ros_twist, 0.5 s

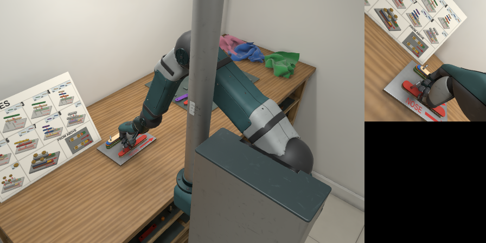R 66 593 36, 1 4 -100, 3 100 4, 4, tips 14 37 123, 23 54 125, 6 58 125. Base. Camera -501 -150 924, 59 49 -64, 66 -75 3

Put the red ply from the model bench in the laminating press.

twist: {linear: {x: 0.000, y: 0.001, z: -0.006}, angular: {x: 0.00, y: 0.00, z: 0.00}}
gripper: {position: 0.000}
thumb: {thumb_x: 0.000, thumb_y: 0.000, thumb_z: 0.000}
index: {index_x: 0.000, index_y: 0.000, index_z: 0.000}
middle: {middle_x: 0.000, middle_y: 0.000, middle_z: 0.000}
cmd_vel: {linear: {x: 0.000, y: 0.000}, angular: {z: 0.000}}
